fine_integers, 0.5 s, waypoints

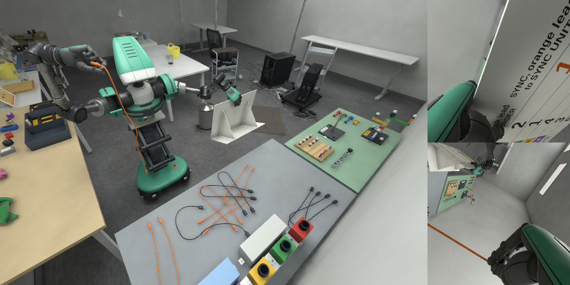R 530 -233 1493, 93 31 -18, -31 95 0, 0, tips 14 43 123, 24 47 125, 6 50 124, -10 43 56, -22 41 51. L 517 500 1095, -6 51 -86, -100 2 8, 0, tips 7 -35 123, 21 -48 124, 4 -49 123, -13 -48 122, -27 -47 108. Base. Camera 1298 -309 1748, -58 46 -68, 61 80 2
52953,-23348,149288,-2776,17312,2345,0,1435,4264,12341,2425,4717,12473,585,4969,12416,-1010,4266,5560,-2163,4142,5070,51706,49975,109489,-19039,19825,6092,0,659,-3549,12270,2092,-4754,12418,409,-4856,12326,-1310,-4754,12244,-2703,-4704,10831,0,0,0

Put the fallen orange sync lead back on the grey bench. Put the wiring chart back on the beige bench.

52953,-23327,149300,-2778,17310,2346,0,1604,5278,11958,2171,4086,12256,537,4656,12219,-1046,4216,5601,-2123,4138,5076,51712,49972,109555,-19038,19814,6076,0,1211,-6706,10868,1902,-3014,11488,491,-4357,12033,-1197,-4348,12044,-2570,-4402,10693,1916,-191,0
